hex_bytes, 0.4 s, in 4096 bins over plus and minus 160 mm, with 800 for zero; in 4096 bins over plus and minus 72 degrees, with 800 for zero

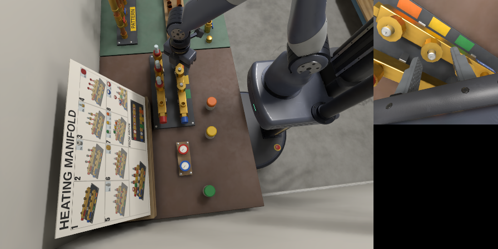R -5 690 461, 1 100 0, 82 -1 -57, 47. Base. Camera 801, 3 95 31, 100 -3 0

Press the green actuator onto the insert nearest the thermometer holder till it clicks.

51FB396B38078035C791A800800800
